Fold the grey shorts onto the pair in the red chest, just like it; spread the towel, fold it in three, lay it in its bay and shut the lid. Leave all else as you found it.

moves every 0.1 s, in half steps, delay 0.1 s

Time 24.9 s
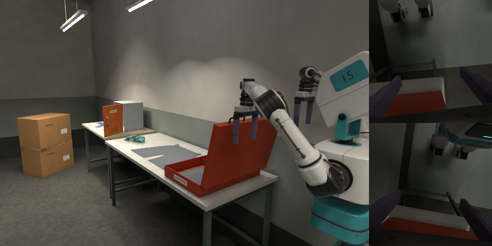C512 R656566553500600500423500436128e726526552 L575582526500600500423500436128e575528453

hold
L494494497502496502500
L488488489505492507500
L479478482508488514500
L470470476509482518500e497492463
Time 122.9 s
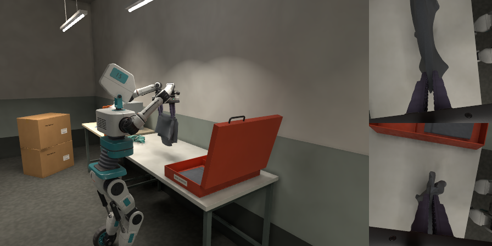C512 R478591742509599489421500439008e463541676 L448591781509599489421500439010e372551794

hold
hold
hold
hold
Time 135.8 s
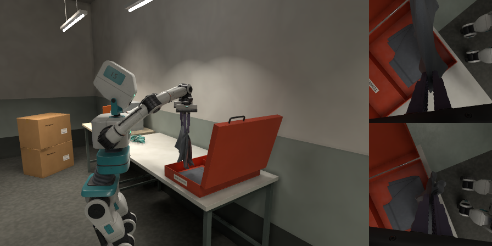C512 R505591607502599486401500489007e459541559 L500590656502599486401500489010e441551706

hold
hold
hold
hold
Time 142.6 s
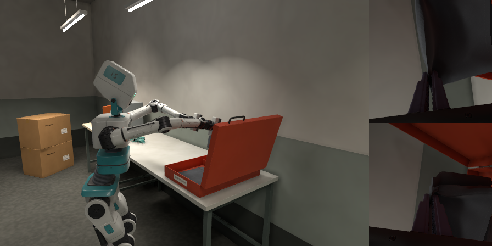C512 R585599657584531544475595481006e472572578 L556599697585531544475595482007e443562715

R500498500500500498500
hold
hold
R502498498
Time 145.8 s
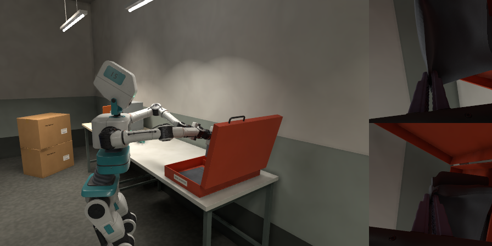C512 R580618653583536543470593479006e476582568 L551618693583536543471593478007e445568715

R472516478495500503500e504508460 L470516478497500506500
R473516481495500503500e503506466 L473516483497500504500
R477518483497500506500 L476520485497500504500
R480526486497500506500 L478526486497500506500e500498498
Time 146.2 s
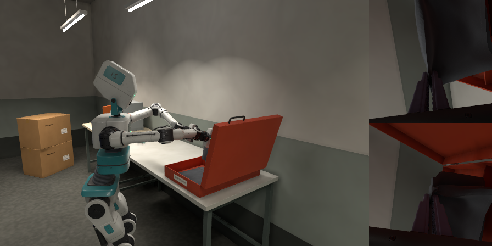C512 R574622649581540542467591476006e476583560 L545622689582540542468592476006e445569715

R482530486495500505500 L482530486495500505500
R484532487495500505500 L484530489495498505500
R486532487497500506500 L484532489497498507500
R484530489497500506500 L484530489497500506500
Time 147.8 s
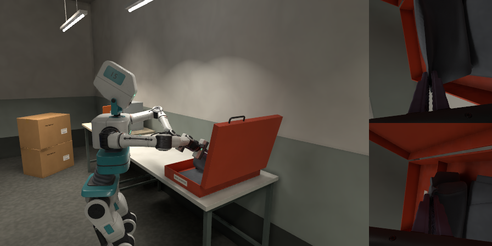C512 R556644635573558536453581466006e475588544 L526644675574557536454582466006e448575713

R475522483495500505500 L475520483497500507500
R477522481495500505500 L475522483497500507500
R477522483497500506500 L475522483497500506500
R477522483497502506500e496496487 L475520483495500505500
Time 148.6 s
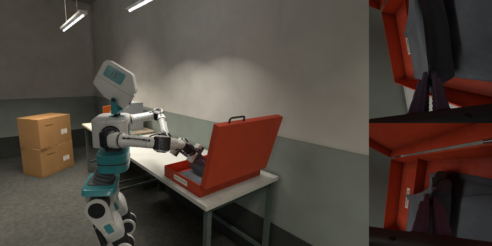C512 R545654627568566532446575461006e473589538 L515654667568566532446575461006e450578711

R486512489497500504500 L487510491497500504500
L493506495
L496502499
hold
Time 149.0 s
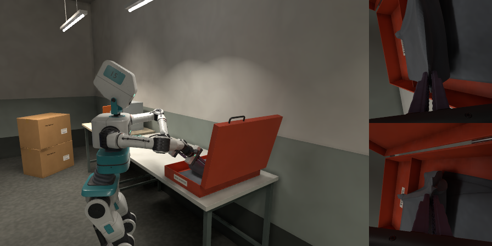C512 R543655626567567531445573460006e473589537 L514655666567567531445573460006e450579711

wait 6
R495504495500500502500 L494504497
R489510492497500504500 L489508492498498502500
R486514487497500504500 L484512489497500504500
R482518486497500504500 L482516486497500506500
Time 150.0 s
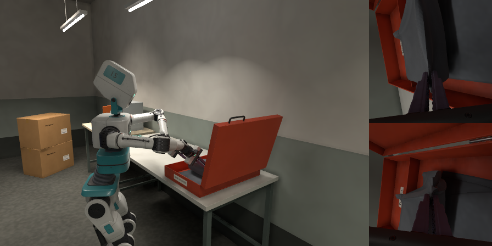C512 R542656625566569531444572459006e473589536 L512657665566568531445573459006e450580710

R480518486495500505500 L480518486497500506500
R481518484495500505500e499494496 L480518486497500506500
R480518486497500506500 L478518486497500506500
R480518486497500506500 L478516486495500505500
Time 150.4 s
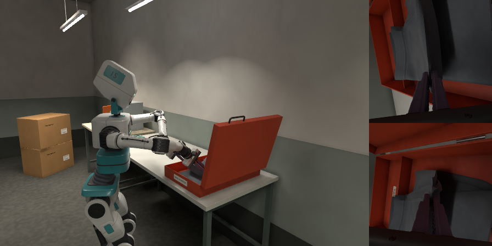C512 R537661622563572529442569457006e472589534 L508661662564571529442569457006e451582709

R481518484495500505500 L480516486495500505500
R480516486495500505500 L480516486497500506500
R478518486495500505500 L478516486497500507500e504502489
R479518484495500505500 L480516486497500507500
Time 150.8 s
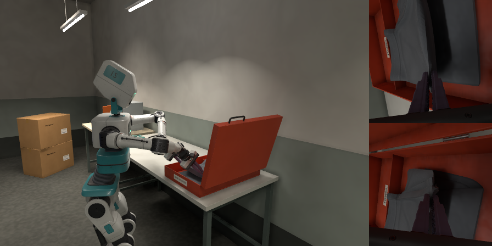C512 R533664619561575527439565455006e471590532 L503664659561575527439565455006e452583708

R481516484497502506500 L480516486495500505500
R480516486497502507500 L479518484495500505500
R480516486495500507500 L479516484497500506500
R481516484495500505500 L478516486497500506500
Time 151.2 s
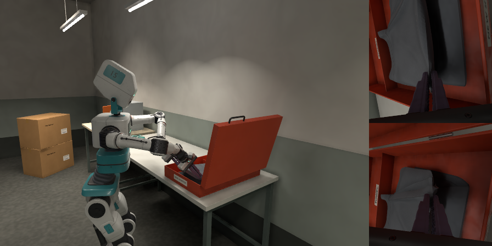C512 R528668615557578524436561453006e471590531 L499668655557578524436561453006e452586707

R479516484497500506500 L478516486495500507500
R479516484497500506500e499494496 L478514486495500507500
R484512487495500505500e500492498 L482512488
R489508492 L487508491499500504500
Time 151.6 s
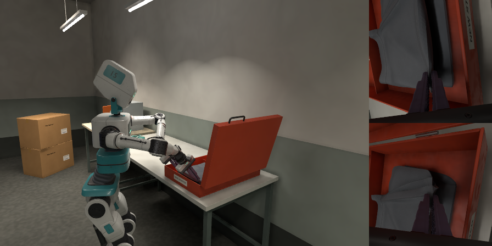C512 R524672612554581522434557452006e470590529 L495672652554581522434557451006e453588706

hold
R496502497 L498502500
hold
R500500500
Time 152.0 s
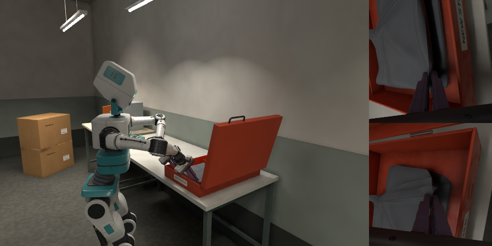C512 R523673611553582521433556451006e470590529 L494672651553582522433556451006e453588706

hold
hold
R498500498497500504500 L496502497498500502500
R496502497497500506500 L494502497495500503500
R494502497497500506500 L494502497495500505500
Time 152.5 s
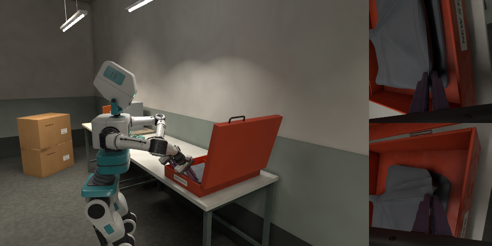C512 R523673611552583521432555451006e470590529 L493673651553582521433555451006e452589707

R495502495495500505500 L494504497495500507500
R495502495495500505500 L495504495495500505500
R494504497495500505500 L495502495497500506500e500492502
R496502497 L496502497497500504500
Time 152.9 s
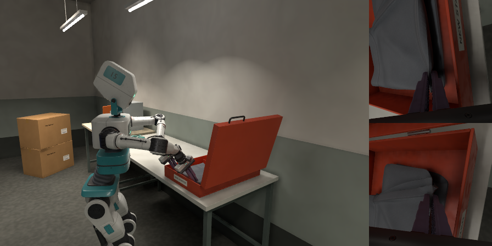C512 R522673610549585518431551449006e471588530 L492673650549585518431551449006e452588708

hold
hold
hold
R500500500500500502520 L498500500500500502519
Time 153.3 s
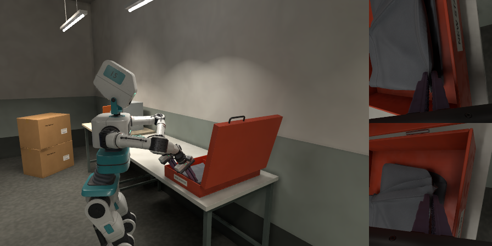C512 R521673610548586518430550448006e471588530 L492673650549586517430550448006e452588708

hold
hold
hold
L502500500
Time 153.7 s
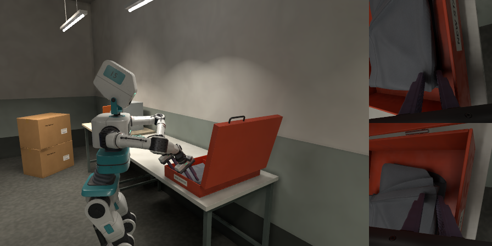C512 R521673610548586517430549448026e471588530 L492674650548586517430549448025e452588708

hold
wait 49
R498502500
hold
R500500498
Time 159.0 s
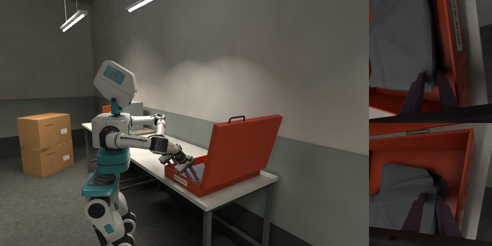C512 R521674610548586517430549448026e471588531 L492674650548586517430549448025e452588708

hold
R500498500 L500500498
R496494497 L497496495
R491490494 L491490494
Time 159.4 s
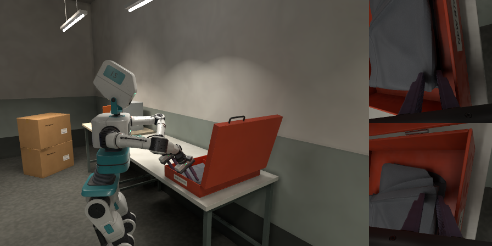C512 R521673610548586517430549448026e471588530 L492673650548586517430549448025e452588708

R487484491 L487482491
R486478489 L485478491
R485474491 L485476491
R487474493 L487474491
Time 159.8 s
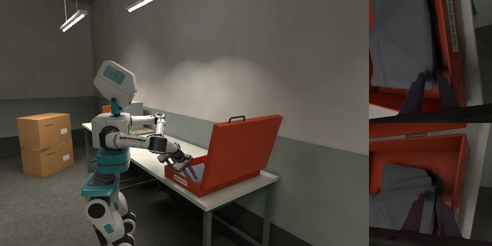C512 R518669608548586518430549448026e469586527 L489669648548586517430549448025e452586707

R489474494 L489472494
R493472497500500500505 L490472498500498500505
R494472499493494503500 L494472501495494503500
R494472501487488506514 L496472501489492506514
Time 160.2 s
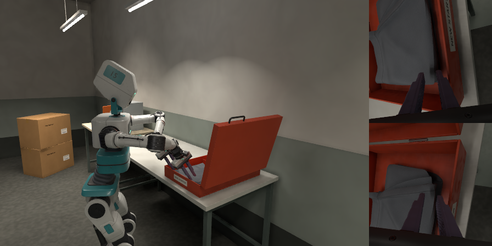C512 R516663607547586517430549448026e468583525 L487663647548586517431549447025e452583708

R497470504483484505500e504466519 L494470501484488509500
R499468504480480506514e505462525 L491468502482486511522
R499468504478478508500 L493466503481486513500
R501466504478478508508 L493466503481484513508
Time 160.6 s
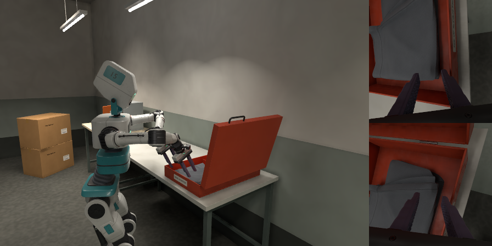C512 R515656607541590511437538432048e469575530 L485656647540591510433537435047e448581715

R501466506478478508500 L493466505482484511500
R500462508478478508509 L493464507482484511509
R502460509478478508500 L491462506482484511500
R502460509478478508508 L491460506482486511508
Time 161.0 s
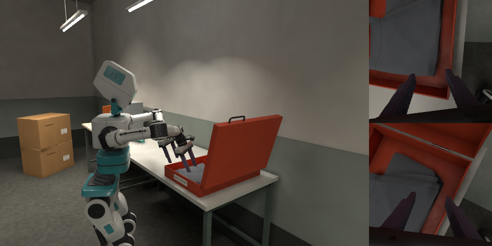C512 R516648609535594502448521417065e471569538 L483648648531595501439521423064e444579722

R502460509478480506500 L493460507481486513500e475486532
R504458511478478506509 L493460507482484511510e476486530
R506454513483476503500 L494458509484484507500
R507454516490474500511 L498458512489484504510
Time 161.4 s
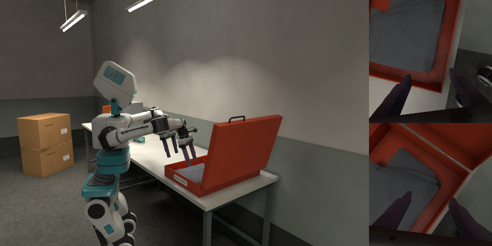C512 R516638611530595492463504407082e471564547 L482639650525596490448504415082e439577728

R511452518494472497500 L504456519494482499500
R513450525497470495510 L513456529497482495510
R517446530499470496500 L521454537497484493500
R518444534501470494510 L528454544499484494510
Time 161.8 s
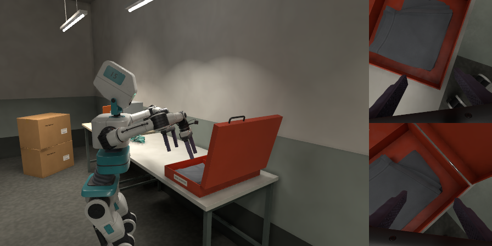C512 R519627616534594495484500401103e470561549 L483629655527595488460500408102e434574732

R522444535501470494500 L533452549499482496500
R523440537499470494510 L536450554497482495510
R523438539499470494500 L542450559497482493500
R523440541501470494505 L542450559499482494505
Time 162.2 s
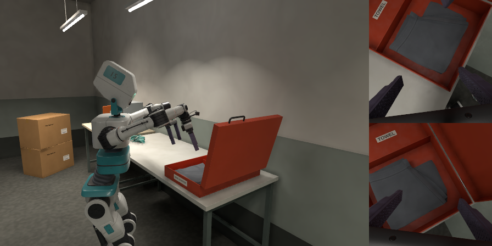C512 R523614624538593503508500400123e469557553 L491618666533594490472500404122e430571735

R520452532501476496500 L533460549501486496500
R514464523501482496500 L524472535501490496500
R508480514 L513486519
R503494505500498498500 L505494505500498498500
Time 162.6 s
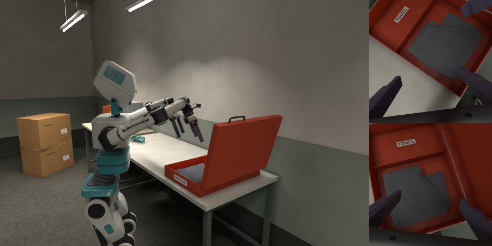C512 R527604631539591510525500403128e469556557 L497610676536593493482500402127e428570736

hold
hold
hold
B500500503
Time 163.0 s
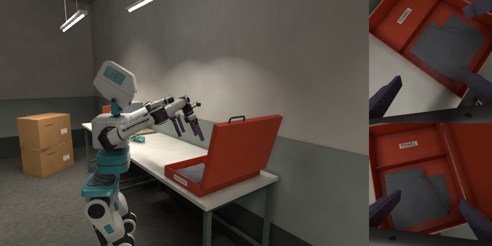C512 R527604631540591510525500403128e469556557 L498609676537593494482500402127e428570736

B500500507
B500500512
B500500517
B500500522
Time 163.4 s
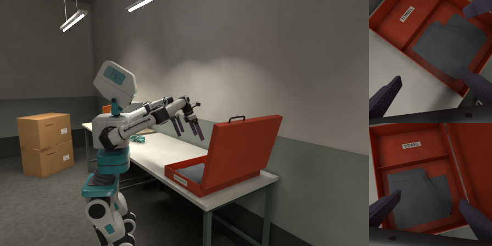C512 R527604636539591512528500404128e471556560 L496609680537593495486500401127e424570738

L500502502 B500500527
R500500502 B500500532
L498500502 B500500537
B500500541
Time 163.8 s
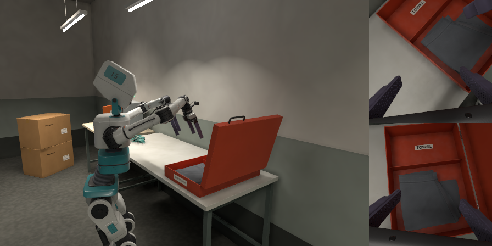C512 R524604651538591516538500407128e476556570 L489610692537593499495500400127e411570742

B500500545
B500500549
B500500554
R498500502 B500500558
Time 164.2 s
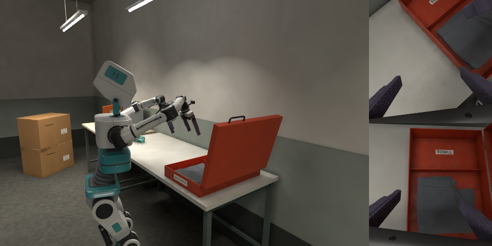C512 R517604673535591521551500414128e482556586 L476610708537593504511500401127e392570746

B500500561
R500500500500498500500 B500500564
R500500500 B500500567
L500500502 B500500570
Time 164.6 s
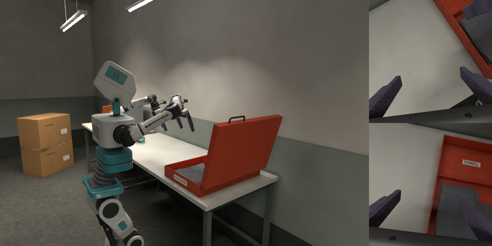C512 R503604700530591528568500426128e486556607 L456610726536593512530500405127e366570747

B500500573
B500500575
B500500577
B500500579
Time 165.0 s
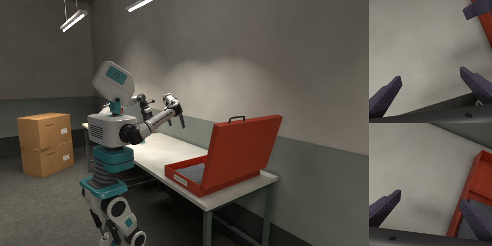C512 R481604727522591534583500444128e485556633 L428610742532593520552500414127e336570740

B500500581
L498500500 B500500582
B500500583
B500500583
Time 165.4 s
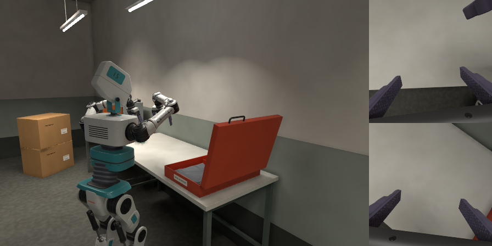C512 R449604750513591538594500467128e478556660 L395610751526593527572500430127e306570726

B500500584
B500500584
B500500583
B500500583
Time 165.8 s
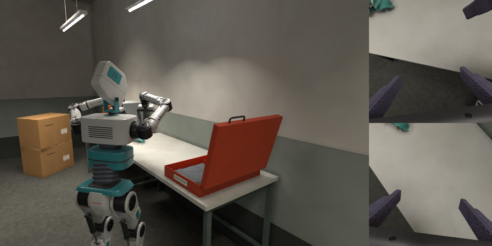C512 R412604764503591540600500493128e463556685 L359610751518593533587500451127e280570704

B500500582
B500500581
B500500579
B500500578
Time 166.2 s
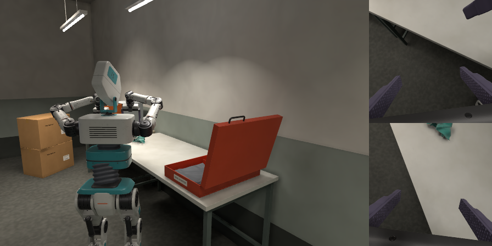C512 R374604768493591540598500518128e443556704 L326610742509593536597500475127e261570676

B500500576
B500500573
B500500570
L502500500 B500500568
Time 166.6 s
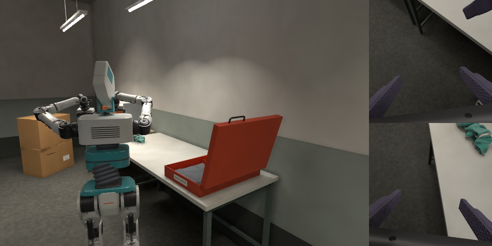C512 R340604763484591537592500540128e422556717 L299610727501593538600500498127e251570648

B500500565
B500500561
B500500557
B500500554
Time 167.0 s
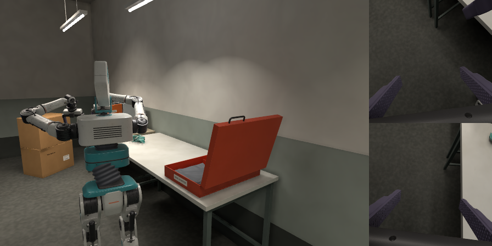C512 R312604753477591533582500557128e402556724 L280610710493593537599500517127e247570624

B500500550
B500500546
B500500542
B500500537
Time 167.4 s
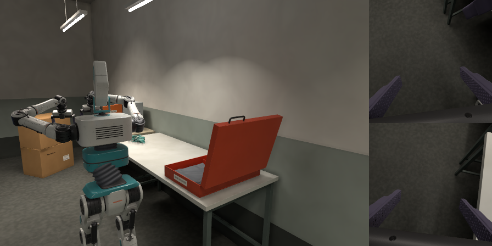C512 R293604743472591530573500569128e386556726 L267610695488593536595500531127e248570605

R502500502 L502500502 B500500532
B500500527
B500500523
B500500518
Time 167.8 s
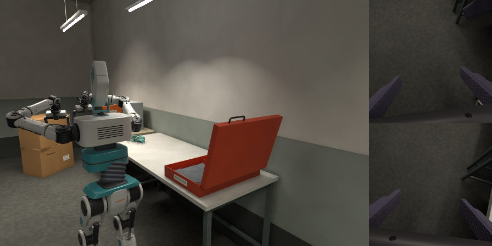C512 R283604735469591527566500575128e376556727 L261610685485593534592500539127e249570594

R502500500500502500500 B500500513
B500500508
hold
B505500500
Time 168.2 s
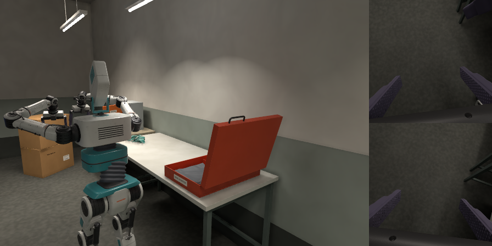C512 R280604732469591526565500576128e373556727 L259610682484593534591500542127e250570590

B513500500
B522500501
L497502504 B531500500
B539500500
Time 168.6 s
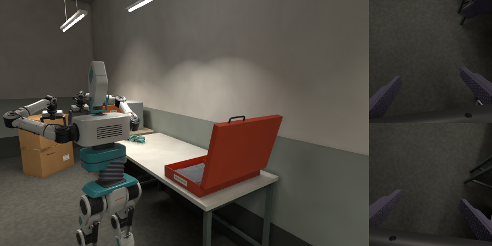C512 R273604739469591527565500576128e367556733 L253609688484593534591500542127e244570597

B546500500
B552500501
B557500501
B562500501
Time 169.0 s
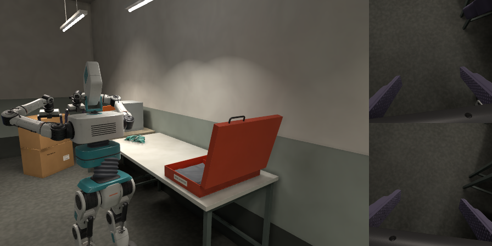C512 R257604755469591526565500576128e351556750 L237609704484593534591500542127e228570613

B565500500
B567500500
B567500500
B567500501
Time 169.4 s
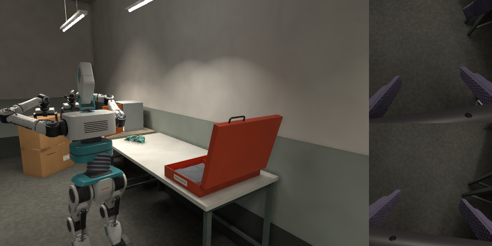C512 R236604777469591526565500576128e330556771 L216610726484593534591500542127e207570634

B565500501
B562500500
B558500500
B553500500
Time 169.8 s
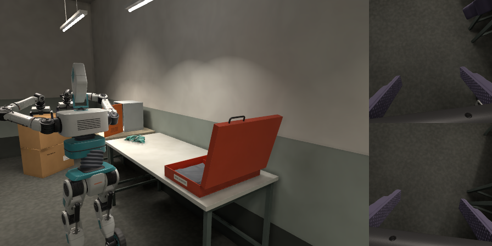C512 R216605797469591526565500576128e310556791 L196610746484593534591500542127e188570654

B547500501
B540500501
B532500500
B524500500
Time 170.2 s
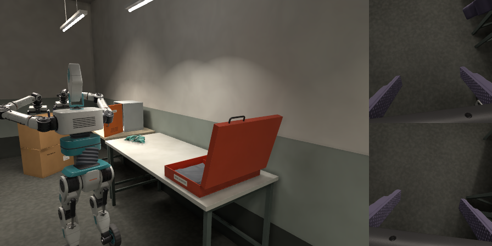C512 R203605810469591526565500576128e297556804 L183610759484593534591500542127e175570667

B515500500
hold
B501500497
B502500492
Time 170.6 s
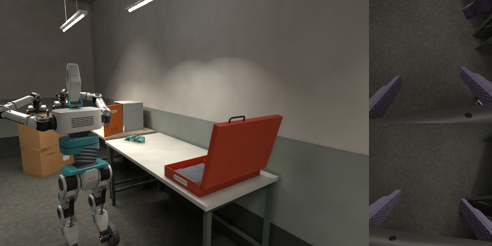C512 R201604813469591526565500576128e295556807 L181609762484593534591500542127e172570671

B505500486
B507500480
L500502502 B509500474
R502498500 L502500500 B511500468
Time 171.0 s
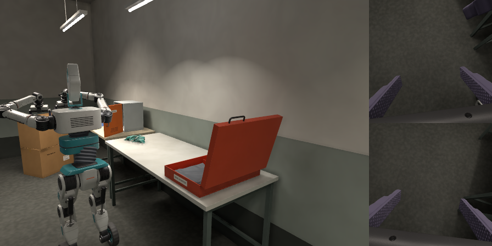C512 R206604820471591528569500572128e300556809 L183610771486593535593500537127e169570680

R502500502 B513500463
B514500458
L502500502 B515499453
B517499448
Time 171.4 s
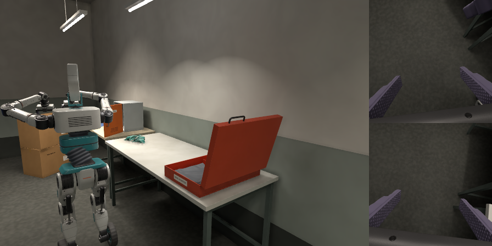C512 R219604836474591532578500562128e310556813 L190610790491593536597500524127e163570702

R502500500 B519499443
B520499438
B521499435
B522499432
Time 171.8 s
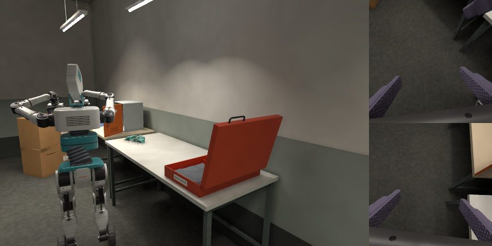C512 R241604855481591536588500547128e326556816 L204610816498593537600500506127e161570735

B523498428
R502500500 B524498425
B525498423
L502500500 B526498421
